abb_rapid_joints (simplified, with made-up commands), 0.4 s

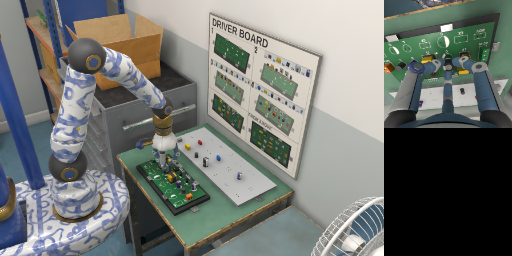R joints 2 13 16 130 -5 38 -44, 386 76 53, 0 1 -100, 49 87 1, 18, tips 0 -15 147, 16 9 147, -15 8 147. Torso joints 469. Base. Camera 92 -901 879, 32 77 -55, 92 -38 -1
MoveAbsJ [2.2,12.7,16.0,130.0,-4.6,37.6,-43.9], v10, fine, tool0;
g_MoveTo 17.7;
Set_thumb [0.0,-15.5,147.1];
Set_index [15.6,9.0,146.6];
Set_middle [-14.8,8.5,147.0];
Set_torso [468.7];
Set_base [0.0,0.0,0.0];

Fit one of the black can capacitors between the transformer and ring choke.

MoveAbsJ [2.0,13.2,15.5,130.3,-4.7,36.8,-42.1], v20, fine, tool0;
g_MoveTo 3.2;
Set_thumb [0.0,-11.5,145.6];
Set_index [12.0,6.5,144.9];
Set_middle [-10.5,4.9,145.0];
Set_base [0.0,0.1,0.0];
